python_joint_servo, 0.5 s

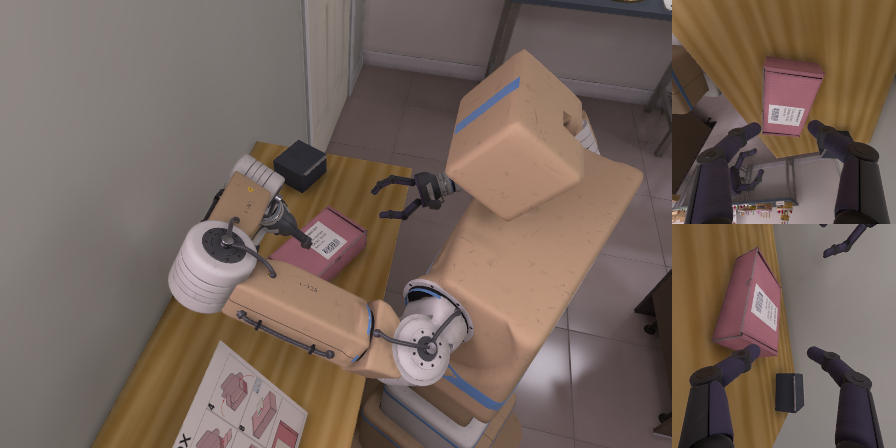R joints 51 65 -108 137 30 -21 60, 353 -135 153, 65 69 -30, 43 -1 90, 54, tips 0 -36 146, 0 35 147. L joints 124 30 -119 107 -48 25 3, 407 134 229, 6 -37 -93, 99 17 0, 55, tips 0 36 146, 0 -35 147. Torso joints 507. Base. Camera -91 583 1067, 41 -50 -77, -77 -64 1
right.servo_j([0.885, 1.138, -1.889, 2.383, 0.532, -0.367, 1.055])
right.gripper.move(0.054)
right.move_thumb(0.000, -0.036, 0.146)
right.move_index(0.000, 0.035, 0.147)
left.servo_j([2.169, 0.531, -2.071, 1.869, -0.830, 0.428, 0.052])
left.gripper.move(0.055)
left.move_thumb(0.000, 0.036, 0.146)
left.move_index(0.000, -0.035, 0.147)
torso.move(0.507)
base.move(0.000, 0.000, 0.000)

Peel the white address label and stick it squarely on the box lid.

finish()
